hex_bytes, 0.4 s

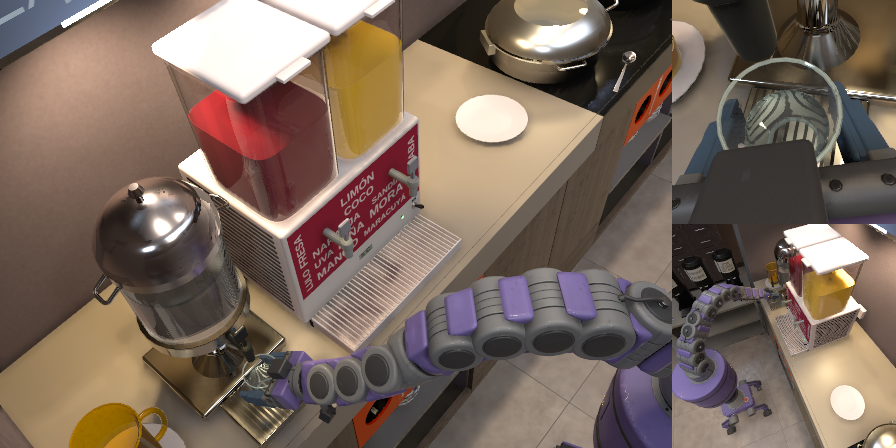R -281 1144 579, -78 53 34, 41 1 91, 73. Base. Camera 1249, -9 76 64, 99 11 0

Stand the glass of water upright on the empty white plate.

78484A5D9800800800677800800800
